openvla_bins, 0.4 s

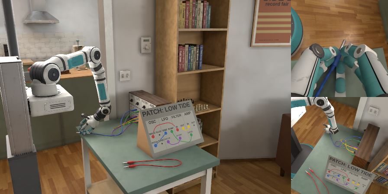R -459 246 1783, -72 65 26, 32 -2 95, 17, tips 0 -16 147, 15 -5 147, 9 13 147, -8 16 148, -16 -8 148. Base. Camera 735, -1 -96 -27

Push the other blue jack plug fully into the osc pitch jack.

131 108 135 119 156 151 24 128 128 128 128 128 128 128 128 128 127 126 127 128 130 127 128 128 128
